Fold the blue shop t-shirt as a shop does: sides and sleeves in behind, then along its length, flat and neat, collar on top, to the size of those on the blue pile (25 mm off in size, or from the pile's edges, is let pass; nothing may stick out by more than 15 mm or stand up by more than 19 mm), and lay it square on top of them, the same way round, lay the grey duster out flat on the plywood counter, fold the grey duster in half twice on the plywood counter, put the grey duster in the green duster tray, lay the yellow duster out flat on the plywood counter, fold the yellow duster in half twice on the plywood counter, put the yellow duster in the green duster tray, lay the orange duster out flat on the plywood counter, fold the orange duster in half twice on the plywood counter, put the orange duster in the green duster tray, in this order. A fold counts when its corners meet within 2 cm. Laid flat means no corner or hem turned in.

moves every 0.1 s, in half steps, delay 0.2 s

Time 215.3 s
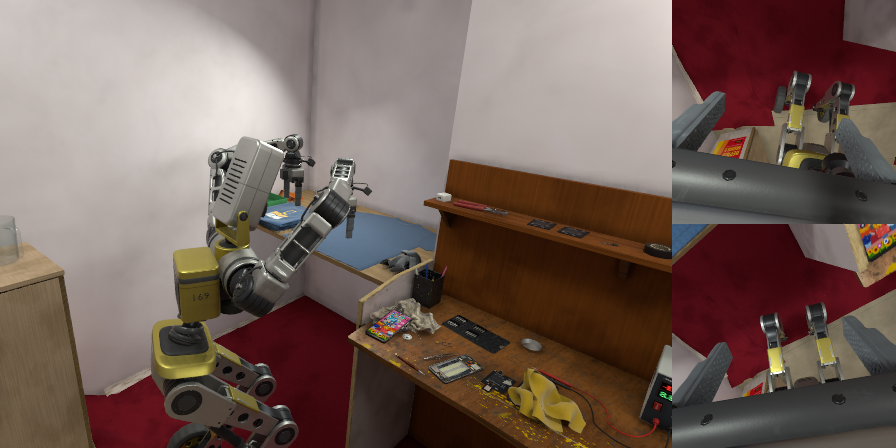C519 R510615566500600500544500410110e500574496 L463604614500600500545500410110e395572623

hold
R500496500 L500496500
R500486500e500486500 L500486500e500486500
R500470500e500468500 L500470500e500470500
R500458500e500458500 L500458500e500458500
R500450500e499456502 L500450500e501456498
R500450500e499458502 L500450500e501456498
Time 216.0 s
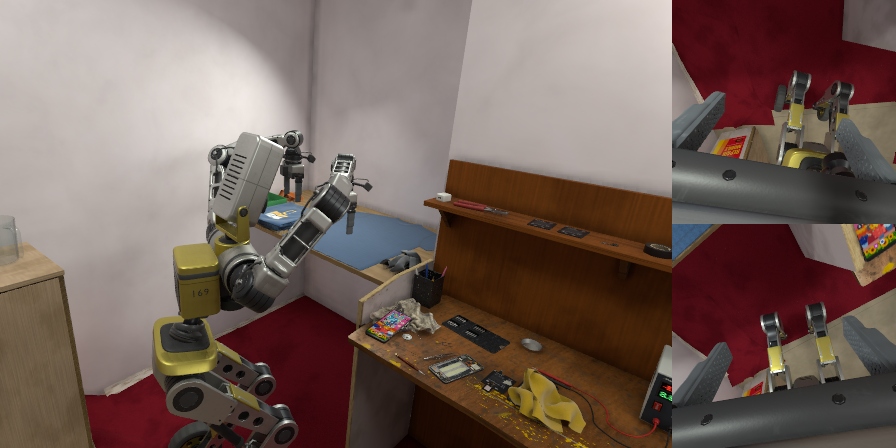C519 R510610566500600500544500410110e500571496 L463599614500600500545500410110e396569623

R500456500e500458500 L500456500e501458498
R500458500e500458500 L500458500e501458498
R500458500e500458500 L500458500e500458500
R500458500e500458500 L500458500e500458500
R500460500e500458500 L500460500e500458500
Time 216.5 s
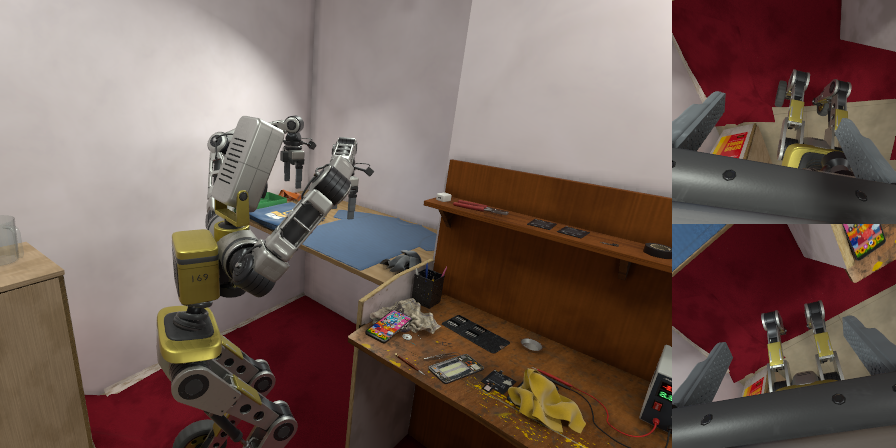C519 R510597566500600500545500410110e499559497 L463586614500600500545500410110e396557623

R500462500e500458500 L500462500e500460500
R500460500e500460500 L500460500e500460500
R500464500e500460500 L500464500e499462502
R500474500e503462497 L500472500e498464506
R500486500e503478497 Le499478504
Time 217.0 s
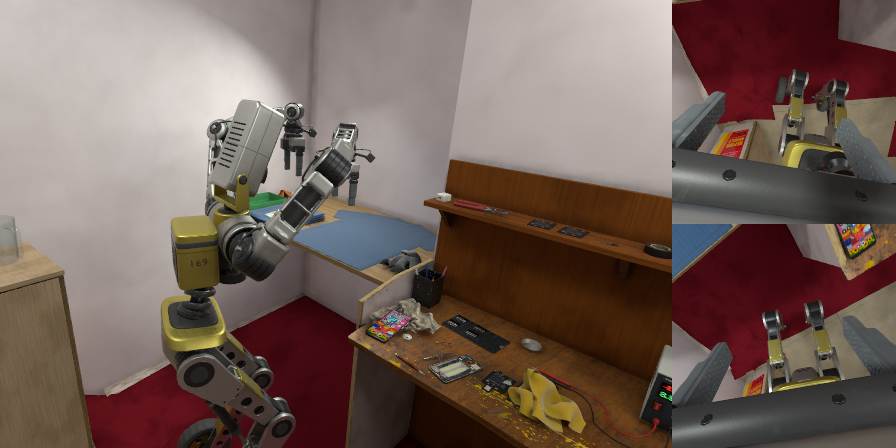C519 R510586566500600500545500410110e499546497 L463574614500600500545500410110e396544623

R500496500
hold
hold
hold
hold
B501500505
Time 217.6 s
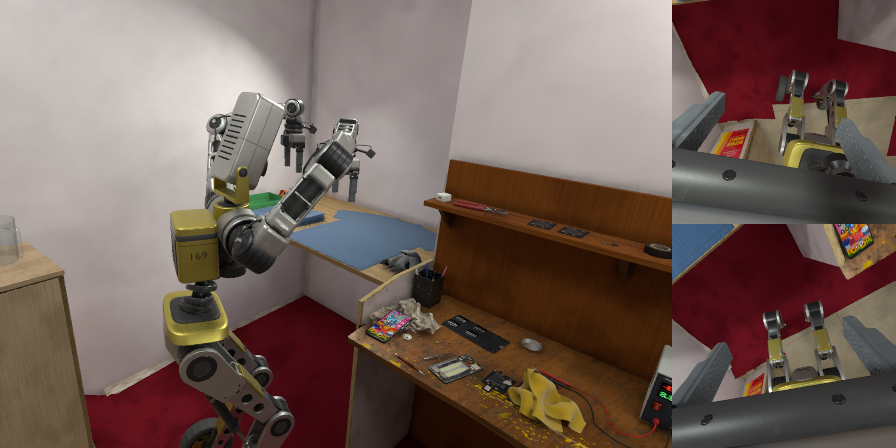C519 R510584566500600500544500410110e500543496 L463573614500600500545500410110e395541623

B504500515
B508500528
B511500541
R501500503 L499500502 B513501551
R499500502 B515501560
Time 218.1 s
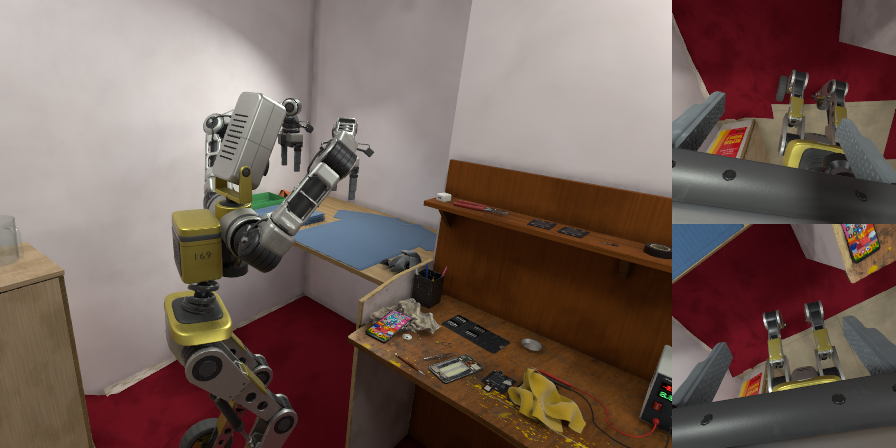C519 R509584573500600500550500413110e502543501 L460573617500600500550500413110e392541623

B518501567
R499500502 B519501573
R499500502 L500500500 B520501576
B520502576
B519502574
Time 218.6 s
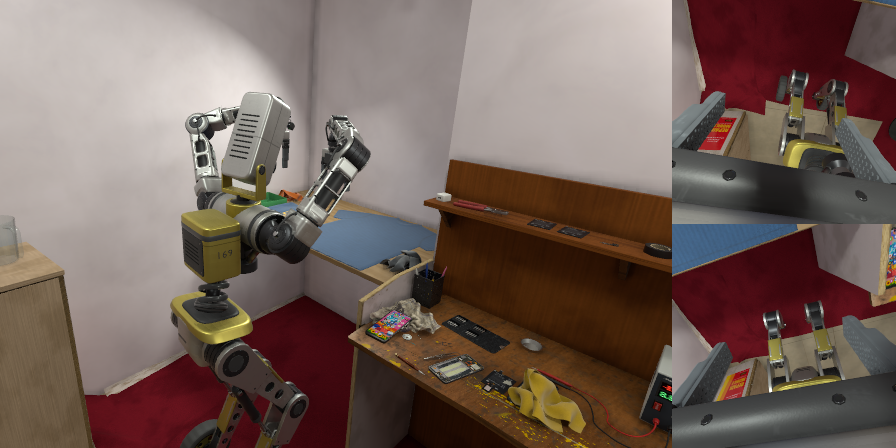C519 R502584599500600500569500428110e512543526 L443573629500600500570500428110e377541619

B518501570
B517501564
B515501556
B512501547
R501500498 B509500536
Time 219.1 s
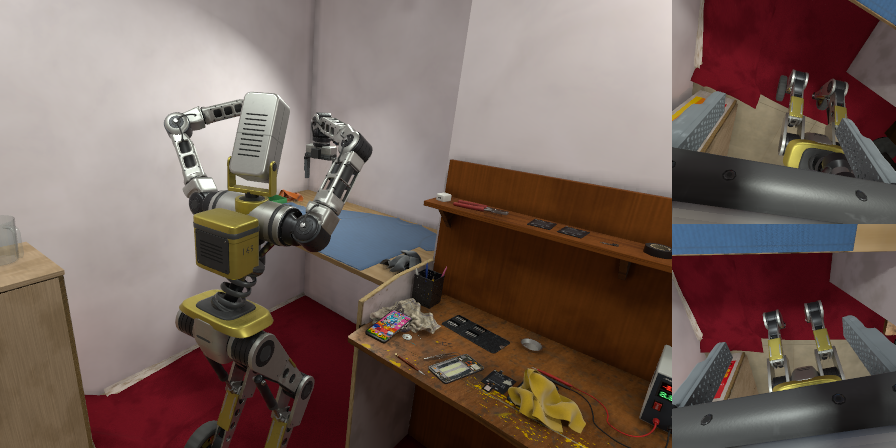C519 R487584623500600500586500449110e517543557 L422573638500600500586500449110e361541610

B506500524
B503500511
R503500499 L502500501 B505500504
B513500505
B525500511
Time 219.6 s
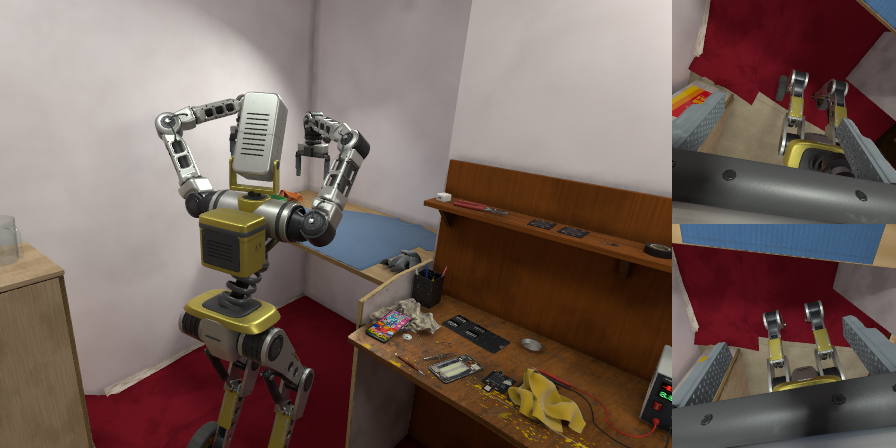C519 R480584632500600500591500458110e516543571 L414573639500600500591500458110e355541605

L502502505 B537500516
B548501521
L501500503 B555501524
R499500504 B560502526
B564502528
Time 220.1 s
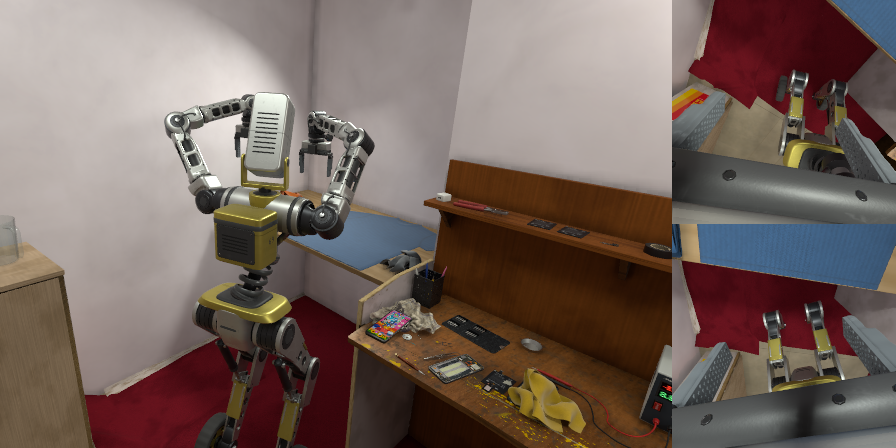C519 R483584650500600500593500463110e521543588 L416573655500600500593500463110e359541615

B565502529
B564501528
B561501527
B556501525
B549501522
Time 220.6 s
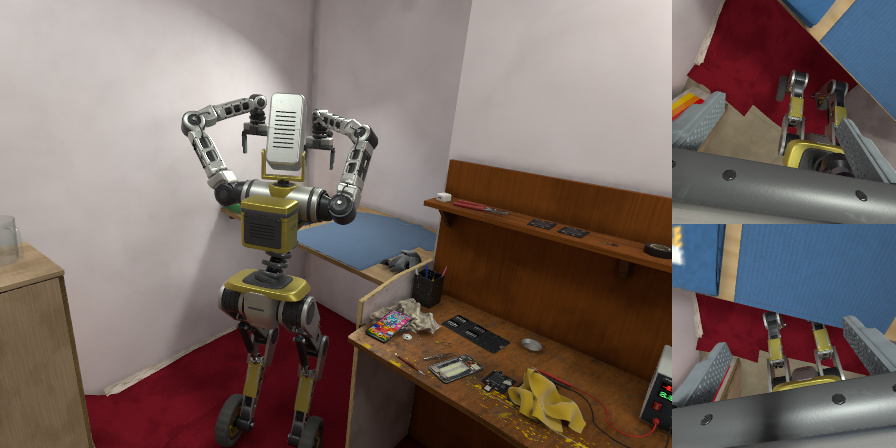C519 R484584687500600500596500473110e528543629 L418573684500600500596500473110e364541638

B540501518
B530501513
B519500508
B508500503
hold
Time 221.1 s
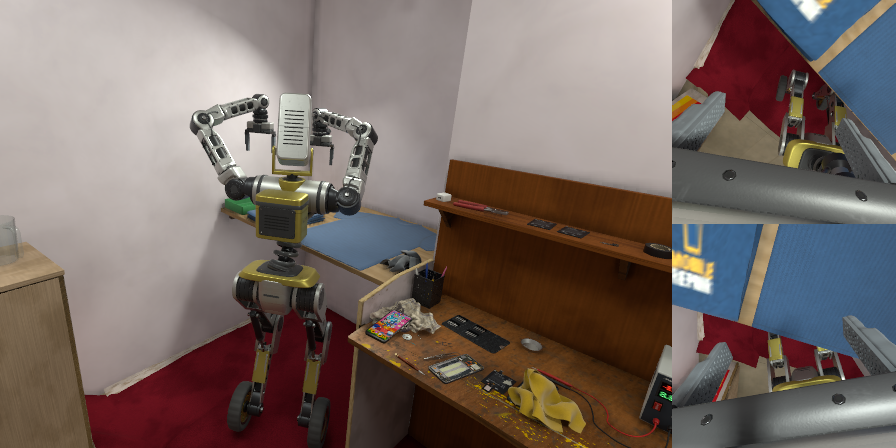C519 R483584711500600499598500479110e531543658 L416573704500600500598500479110e367541656

hold
R501500498
hold
hold
hold
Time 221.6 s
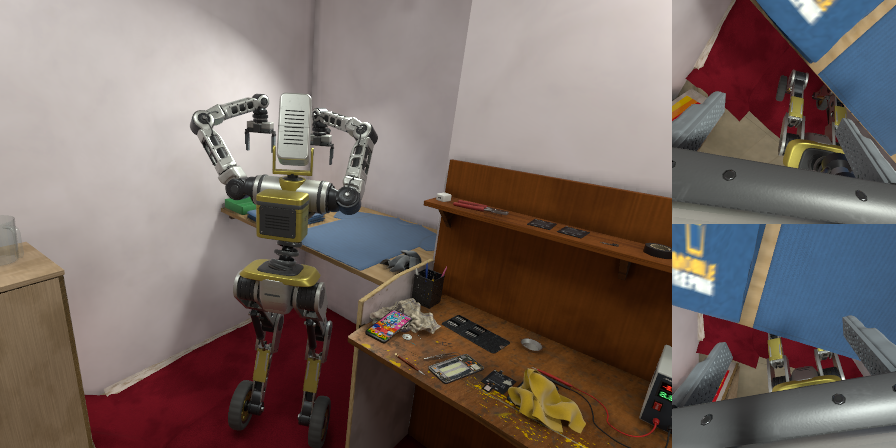C519 R483584711500600500598500480110e531543660 L416573704500600500598500480110e367541657

R516522540507500498494
R531546579511500498489
R537558594513500498500
R534554590516500497494e498530529
R533552586516500497500e494528528
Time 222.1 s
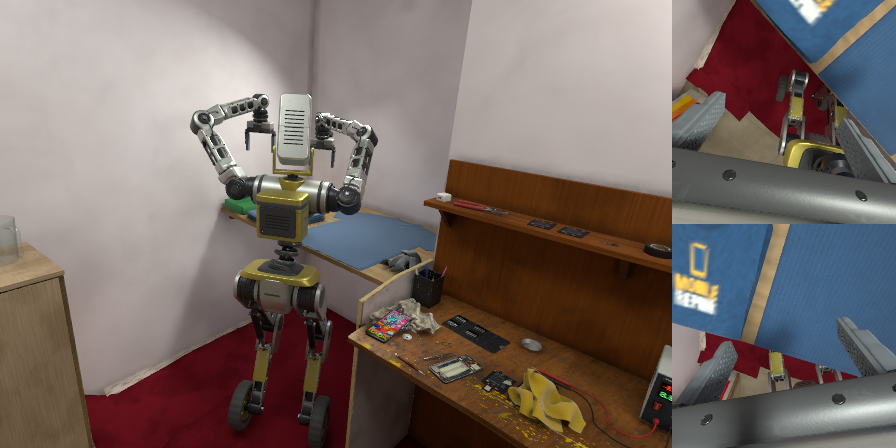C519 R487590722501600505598500480099e532546664 L416573704500600500598500480110e367541657

R532552583516500497494
R531554579516500497500
R530554576516500497494
R529552574516500497500
R528552569516502497495
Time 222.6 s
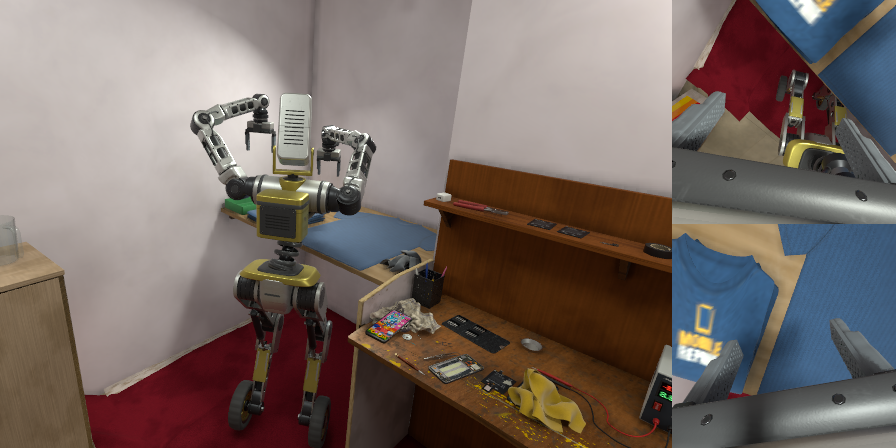C519 R496605745504598518598500480081e532555672 L416573704500600500598500480110e367541657

R526552564516500497500
R525552562516500497494
R522552557516500497500
R522552552516500497496
R521552548513500498500
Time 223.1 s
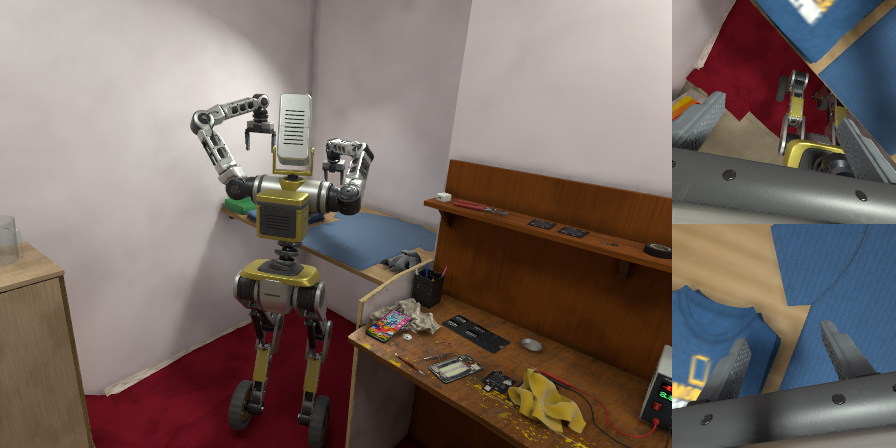C519 R504619762507595532598500479070e531566679 L416573704500600500598500480110e367541657

R520552545510500497496
R519550543510500497500
R517550542509500499496
R516550540509500499500
R516552538509500499495
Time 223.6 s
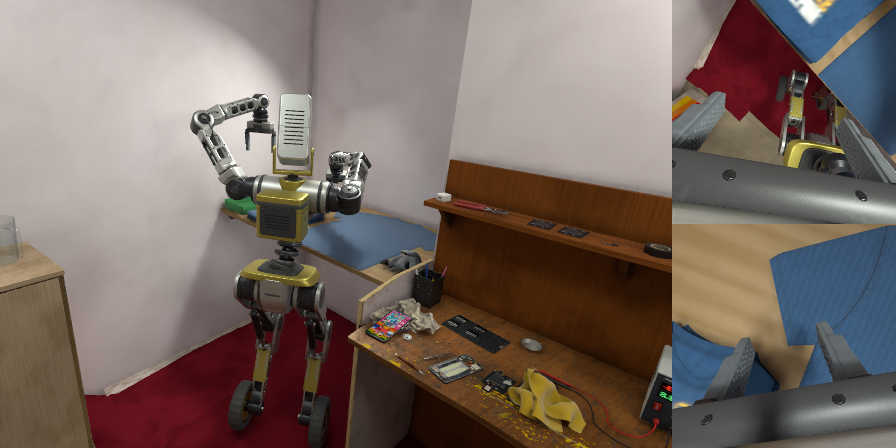C519 R509634775509591541598500479058e529577684 L416573704500600500598500480110e367541657

R515552535510500497500
R514550533510500497496
R513550530509500499500
R514550526509500499496
R509552522509500499500
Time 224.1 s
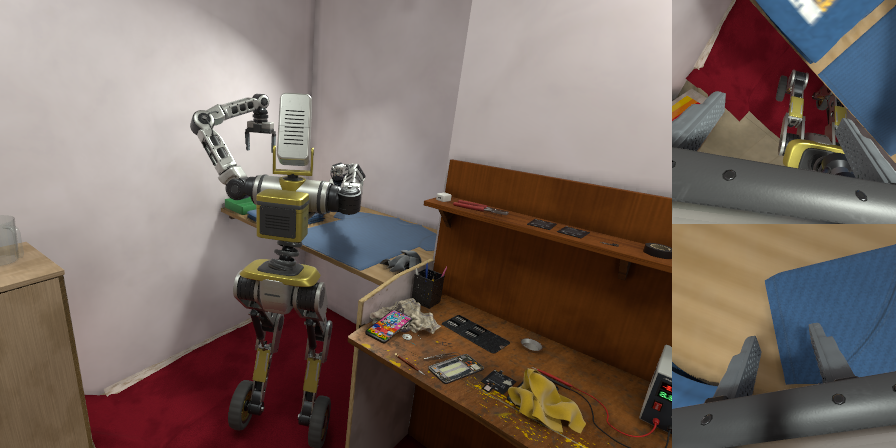C519 R513648784510587548598500480049e524590688 L416573704500600500598500480110e367541657

R508546520509500499500
R504528512
R502510505503502499500
R500500500
hold
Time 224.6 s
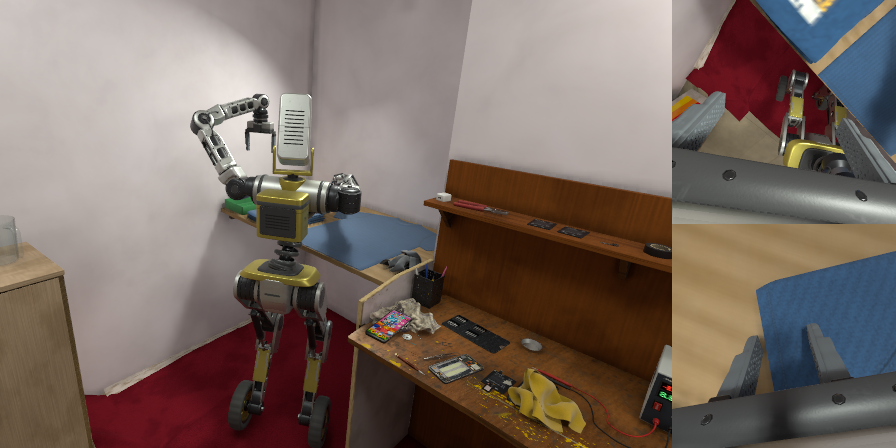C519 R516658789511584553598500479045e519603689 L416573704500600500598500480110e367541657

hold
hold
L498500499
L496498501501498498500
L491494501503498499500
L485492499503496497500
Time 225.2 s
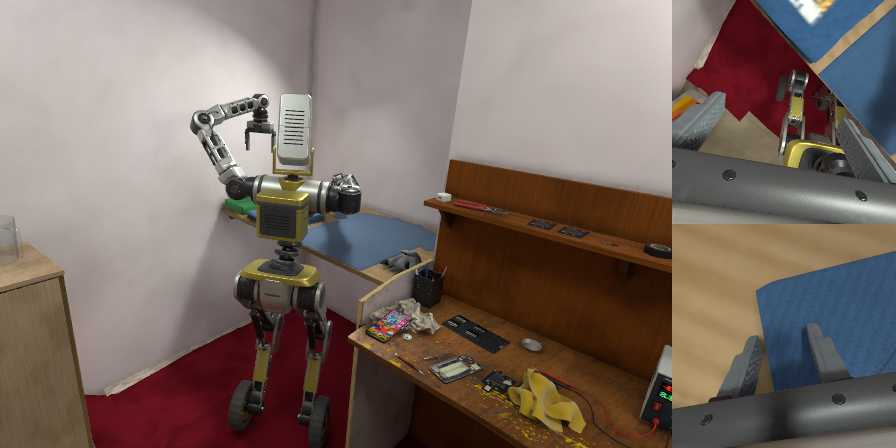C519 R516658789511584553598500479045e519602689 L416573704500600500598500480110e367541657

L480492497506494496500e485504482
L475490498506492494500e483506477
L471486498507492492500e481510476
L466486499507492492500e477512475
L463486496508490490500e474514472
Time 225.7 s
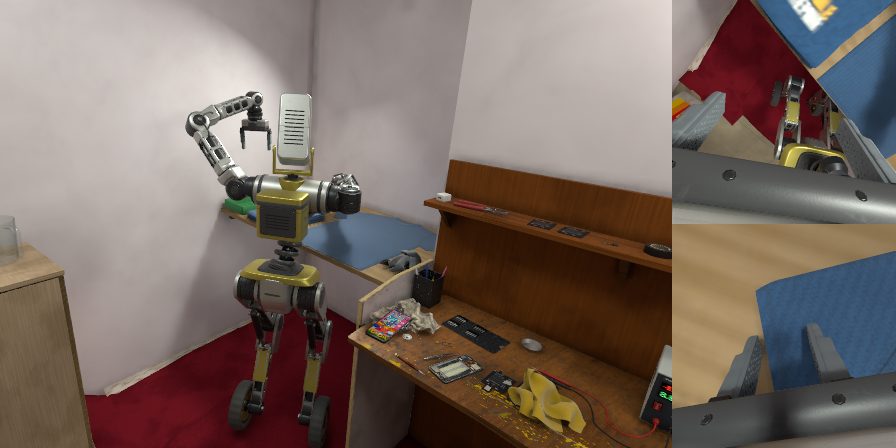C519 R516658789511584553598500479045e519602689 L411570704505600505599496485110e364542653

L460486494510490489500e471520468
L456486493510490489500e469524468
L454488492509490486500e469528468
L452490492510490484500e467532467
L450492491510490482500e465538468
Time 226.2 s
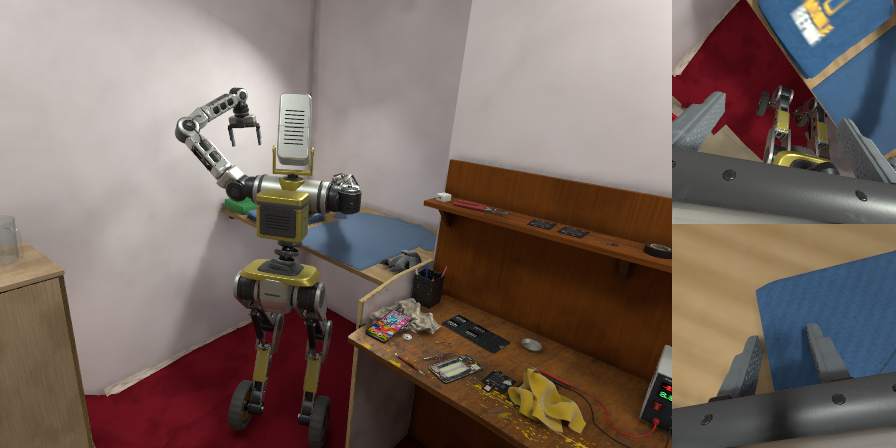C519 R516658789511584553598500479045e519602689 L400566703514598514599486493110e356547646

R500500500 L452496492510490482500e466542471
L452500492510492482500e467548473
L454502492511494481500e466552477
L458504494512494479500e467556480
L463508496510496478500e470558489
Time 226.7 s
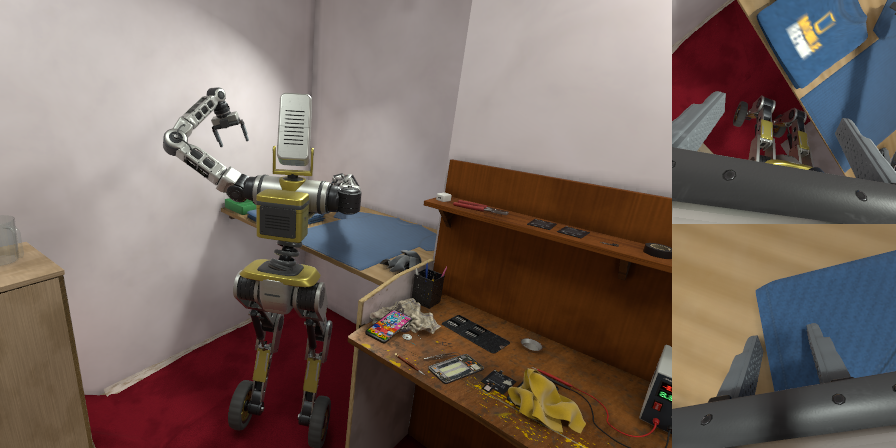C519 R516659789511584553598500479045e519603689 L387565701530592525595470499110e346559637

L468510499509500480500e473560497
L473512503509502480500e475560504
L481514506511504481500e478562509
L488514509511506481500e482560515
L498512512510510482500e486558527
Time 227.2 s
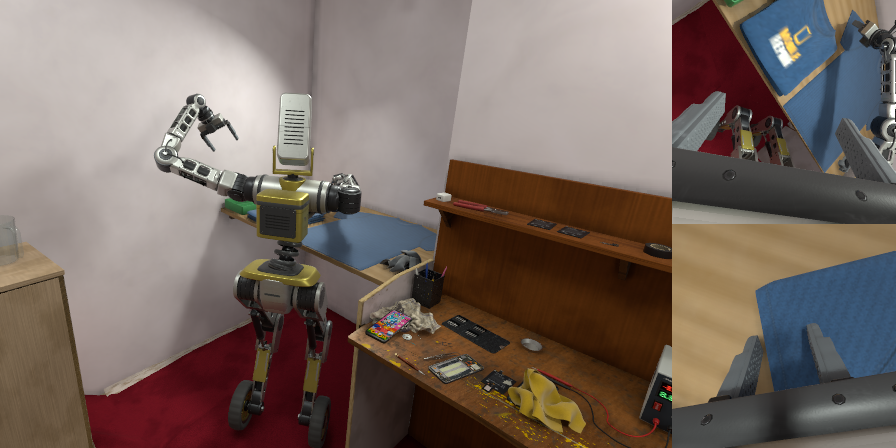C519 R516658789511584553598500479045e519602689 L378568700548581534587450496110e338575635

L507508517510512484500e490552539
L514506520509514486500e494546540
L525502519509516486500e498540548
L536506523508520490500e501532556
L551514529502524494500e509526565
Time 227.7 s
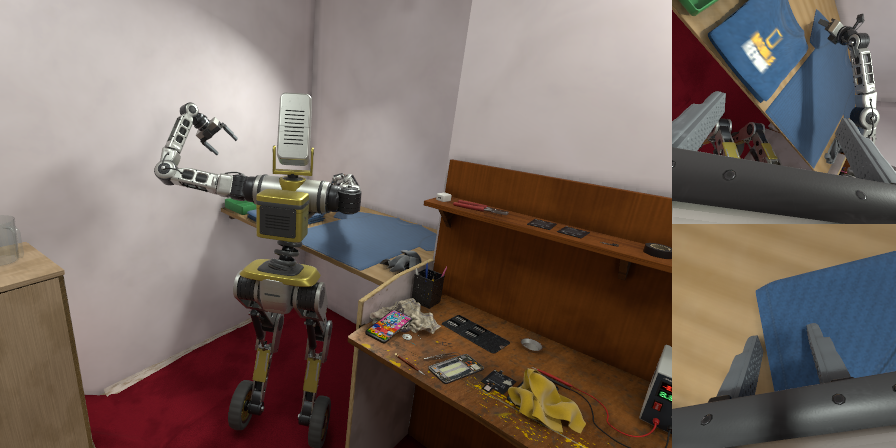C519 R516658789511584553598500479045e519602689 L380570705564569535577438482110e335590643

L563520531498528499500e517518572
L569528533496528505500
Re502500501 L568538537497524509500e520496558
Re502500501 L563546539495522513500e516484540
L559548536497520516500e520482539
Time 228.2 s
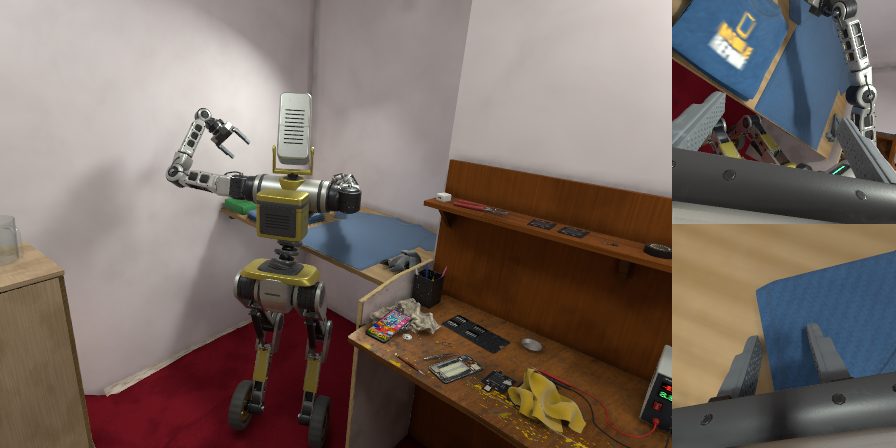C519 R516658789512584553598500479045e518602689 L395575712571568519569437464110e338597662

L558552533498520518500e521486542
L556550528497518520500e522482540
L551548524499516521500e523474536
L546548520501516522500e523474531
L541548517501516522500e523474530
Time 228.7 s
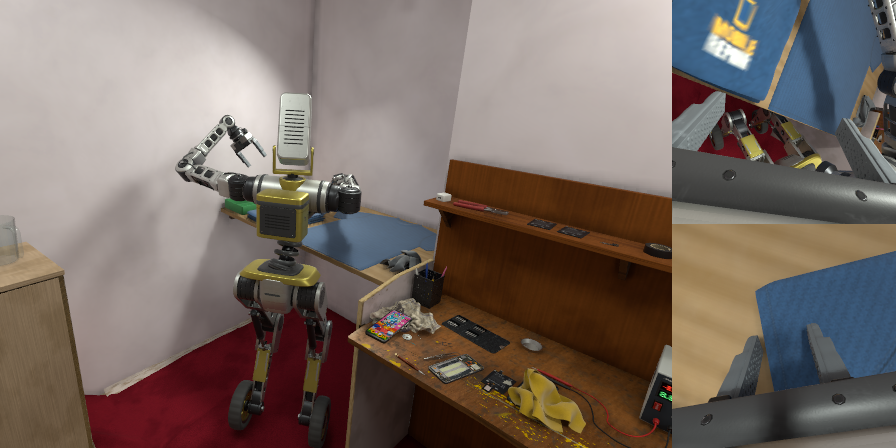C519 R516658789512584553598500479045e519603689 L412589721561579504571448453110e344592674

L536546513500516523500e524470528
L528544512502514524500e524468523
L521542512502512524500e523468519
L516540510502510524500e524468517
L509536510503510522500e523470514
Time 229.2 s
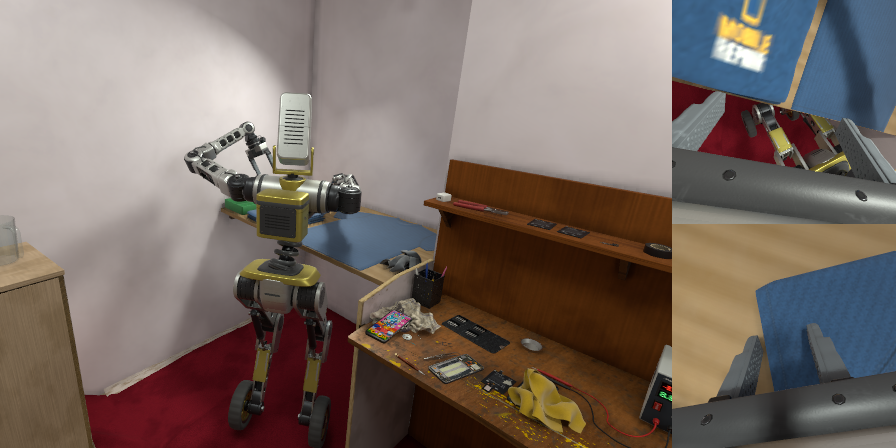C519 R516659789511584553598500479045e519603689 L422602726540592498573467441110e352583683

L505532510503510522500e518470509
L499530508503508522500e519468507
L495526507502506520500e516472503
L493524508502506518500e516474503
L490520509502504518500e516476503
